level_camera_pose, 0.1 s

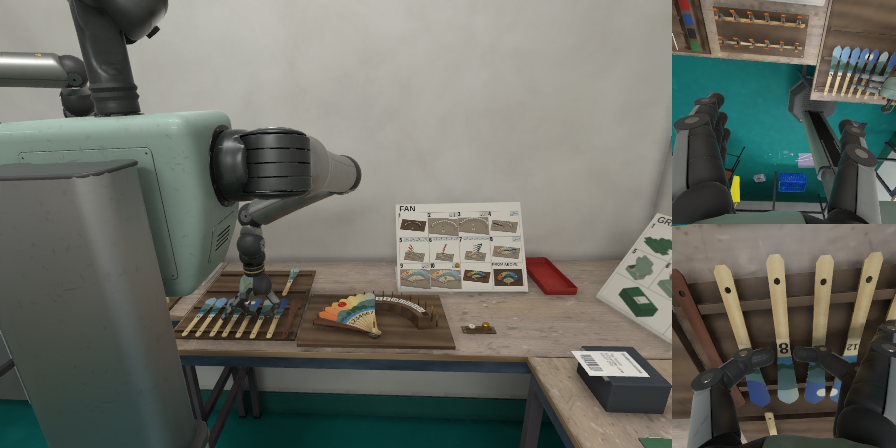R -257 614 944, -1 100 0, -100 -1 9, 19, tips 0 -20 129, 23 101 130, 0 17 130, -23 102 129. L -660 216 996, 0 100 -1, 100 0 -10, 126, tips 0 76 145, 23 -74 147, 0 -74 147, -23 -74 147. Base. Camera 632, -2 33 94, 100 5 0
R436654486499600500400499509019t500500500i500500500m500500500r500500500 L335554499500600499600500490126t500500500i500500500m500500500r500500500 B500500500

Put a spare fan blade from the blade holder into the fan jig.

Ri500502499
